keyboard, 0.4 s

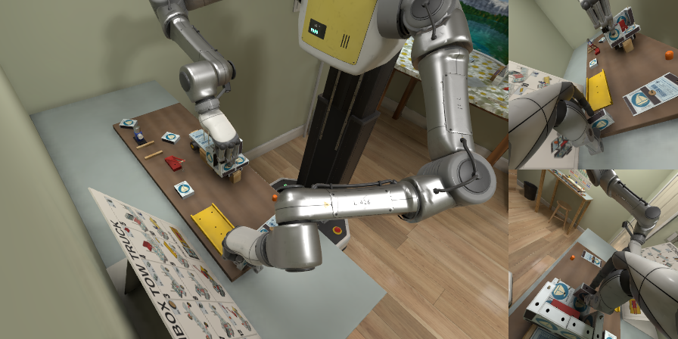R -36 573 607, 1 100 -3, 61 -4 -79, 1, tips 17 38 134, 18 62 135, 7 48 68, -11 47 60. L 20 643 346, -4 100 3, 81 5 -58, 13, tips 16 -30 122, 18 -72 123, 7 -47 81, -11 -43 71. Base. Camera 1535, 5 70 71, 100 -7 0

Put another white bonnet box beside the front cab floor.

R> f1 x1 thumb 0 -2 1 index 0 2 1 L> x1 thumb 0 -1 0
